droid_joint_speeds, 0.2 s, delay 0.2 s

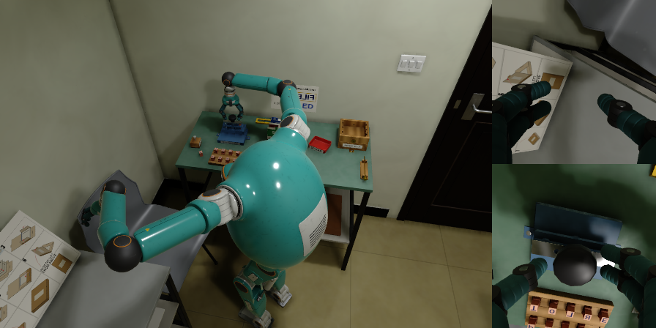R joints 69 72 -51 80 86 -91 162, 522 -414 127, 0 0 -100, -77 -64 0, 55, tips 0 -37 146, 12 35 147, -12 35 147. L joints 75 109 -67 125 -110 66 -90, 445 469 223, 48 29 -83, -57 -62 -54, 48, tips 0 33 145, 12 -32 147, -12 -32 147. Torso joints 470. Base. Camera -491 703 1257, 46 -54 -70, -79 -61 -4

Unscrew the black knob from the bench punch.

[0.00, 0.00, 0.00, 0.00, 0.00, 0.00, 0.00, 0.65, 0.000, 0.011, 0.000, 0.000, -0.009, 0.000, 0.000, -0.009, 0.000, 0.00, 0.00, 0.00, 0.00, 0.00, 0.00, 0.00, 0.62, 0.000, 0.000, 0.000, 0.000, 0.000, 0.000, 0.000, 0.000, 0.000, 0.000, 0.000, 0.000, 0.00]
